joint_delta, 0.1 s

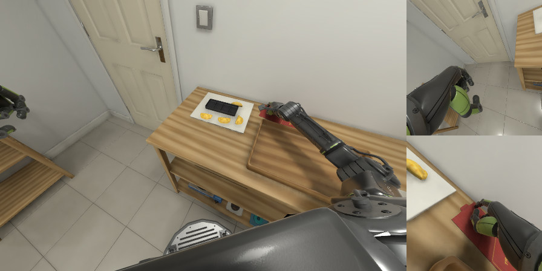R joints 26 58 -26 84 24 -53 51, 566 -523 -11, 22 -12 -97, 83 -49 26, 0, tips 33 78 94, 29 113 118, 5 40 64, -10 38 59, -22 37 54. L joints -2 111 28 121 98 -71 41, 402 330 291, 1 1 -100, -100 0 -1, 15, tips 17 -26 107, 18 -68 108, 6 -43 74, -10 -40 66, -22 -39 60. Torso joints 366. Base. Head -14 50. Camera 96 -19 510, 62 -15 -77, -24 -97 0

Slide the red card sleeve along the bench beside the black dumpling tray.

R490495501528484479519500t500500500i500497500m500500500r500500500l500500500 L500500500500500500500499t500500500i500500500m500500500r500500500l500500500 B500500500 E501500
